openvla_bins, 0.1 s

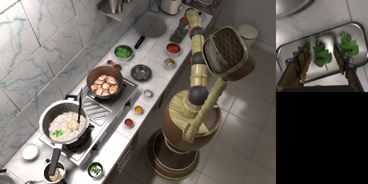R 379 -551 2206, -19 37 91, 73 -57 38, 54. Base. Camera 1618, 4 -52 -85

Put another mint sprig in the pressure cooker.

128 128 128 128 128 128 66 128 128 128
